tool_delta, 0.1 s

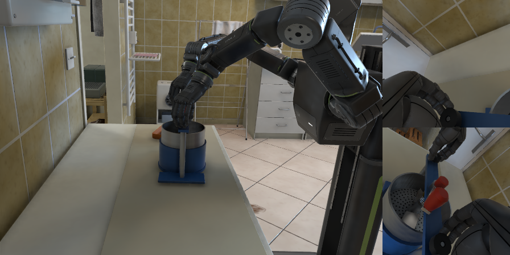R -14 277 1058, -1 100 1, -50 0 -86, 23, tips 13 22 104, 18 59 105, 3 57 105, -11 55 102, -23 56 92. L -11 277 858, 0 100 0, 74 0 67, 23, tips 13 -22 104, 18 -57 105, 4 -58 105, -11 -55 103, -23 -57 92. Base. Camera 1275, 1 32 95, 100 -4 0

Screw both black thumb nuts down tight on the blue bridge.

R502499499500500562484t501509498i500495499m500499500r500499500l500500500 L499501500500500562483t501487496i500507498m500502499r500501500l500502500 B500500500
